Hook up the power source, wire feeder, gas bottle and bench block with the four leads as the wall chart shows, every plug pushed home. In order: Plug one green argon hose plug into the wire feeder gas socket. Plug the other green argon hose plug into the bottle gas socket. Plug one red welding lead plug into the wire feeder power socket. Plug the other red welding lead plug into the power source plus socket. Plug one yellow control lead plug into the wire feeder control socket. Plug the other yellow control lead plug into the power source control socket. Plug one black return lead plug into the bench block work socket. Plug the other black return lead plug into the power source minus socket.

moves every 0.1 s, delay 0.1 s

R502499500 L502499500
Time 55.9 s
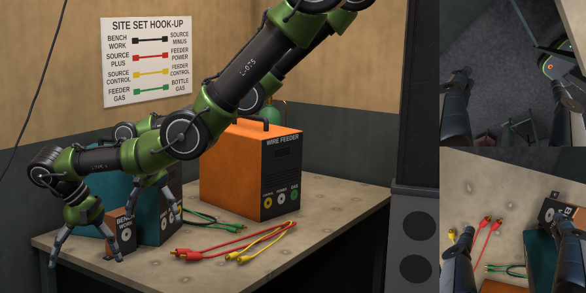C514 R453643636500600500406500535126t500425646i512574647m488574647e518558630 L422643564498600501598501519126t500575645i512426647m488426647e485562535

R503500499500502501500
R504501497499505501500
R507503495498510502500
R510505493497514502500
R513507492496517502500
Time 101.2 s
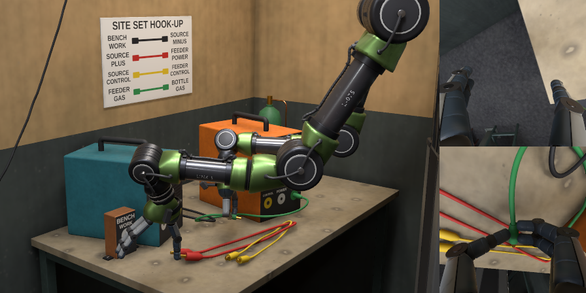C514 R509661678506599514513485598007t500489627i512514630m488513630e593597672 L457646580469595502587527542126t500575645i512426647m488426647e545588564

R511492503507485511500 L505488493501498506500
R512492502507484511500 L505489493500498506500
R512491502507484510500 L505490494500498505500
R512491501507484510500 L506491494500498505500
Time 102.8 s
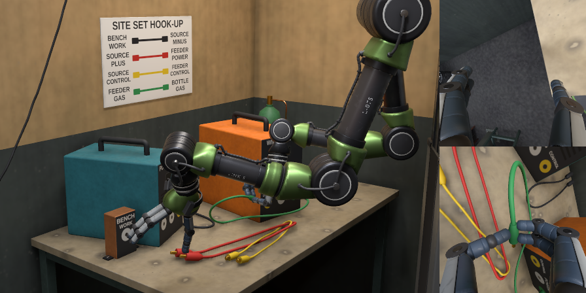C514 R526646679445580526457446573007t500489627i512514631m488513630e634596666 L465637572453588501578541548126t500575645i512426647m488426647e562595561

R520486497509483507500 L510498495500499502500
R520486497509482507500 L511499495500499501500
R521487496509482507500 L511499495500499501500
R522488496509482506500 L511500496
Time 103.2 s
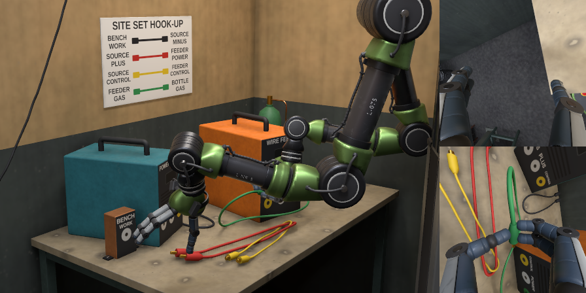C514 R532641678435572522448436557007t500489627i512514631m488513630e645593665 L468636571452588500576542549126t500575645i512426647m488426647e566596561

R523489496510483506500 L511501496500499501500
R523490496510483505500 L511502496500498500500
R523491496510483505500 L512502496
R522494496509484504500 L511503497
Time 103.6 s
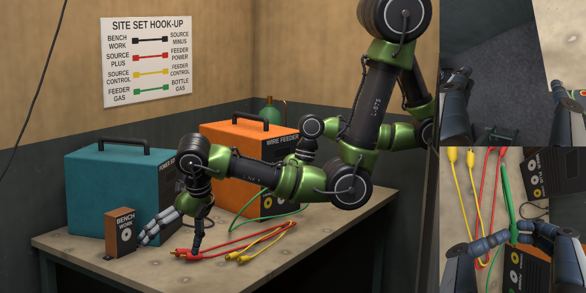C514 R539638676427566516443427538007t500489627i512514631m488513630e655588664 L471637569452588499575542550126t500575645i512426647m488426647e570597561

R521496497508486504500 L510503497
R517498497506489503500 L508503497
R514498498505492502500 L507502498500499499500
R509499498503495501500 L505501499
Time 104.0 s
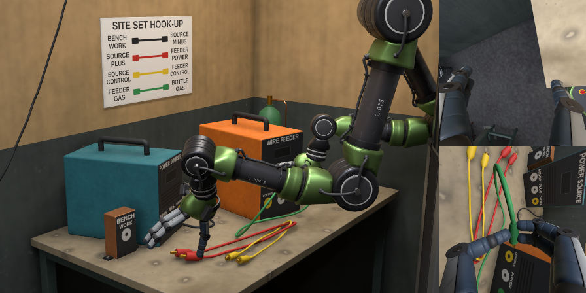C514 R545637675422562510441423524007t500489627i512514631m488513630e663584662 L474638568452588499575542551126t500575645i512426647m488426647e572597561

hold
L501500500500500500500
hold
hold
hold
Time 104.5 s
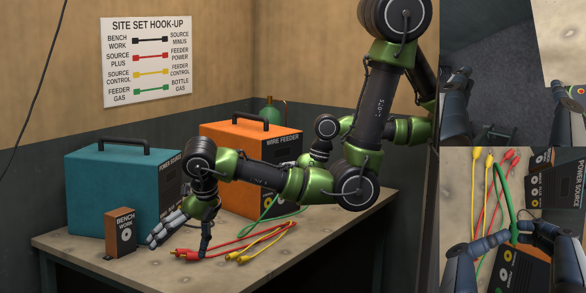C514 R546637675422562509441422521007t500489627i512514631m488513630e664583662 L475639568453588499575541551126t500575645i512426647m488426647e573597561

hold
hold
R501500501 L502499500
hold
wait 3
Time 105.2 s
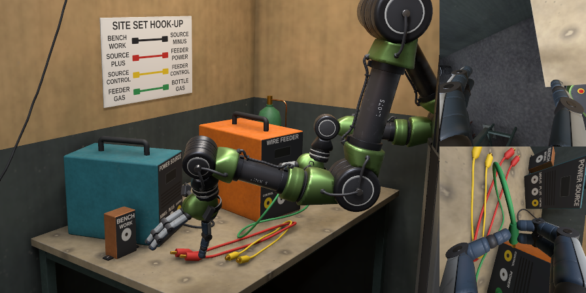C514 R546637675422562509441422521007t500489627i512514631m488513630e664583662 L475638568453588499575541551126t500575645i512426647m488426647e573597561

hold
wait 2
B499496495
B496486483
B492474467
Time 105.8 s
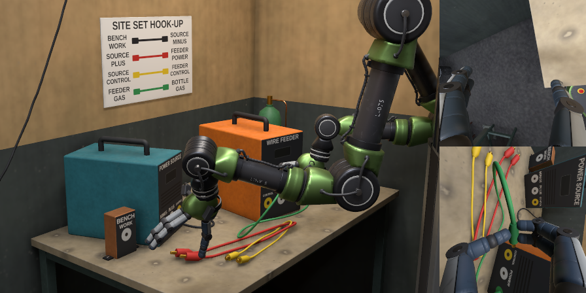C514 R548637678423562511441422522007t500489627i512514631m488513630e666583663 L475639573453588501577541550126t500575645i512426647m488426647e573597564

B489462453
B486453442
B483447435
B482445430
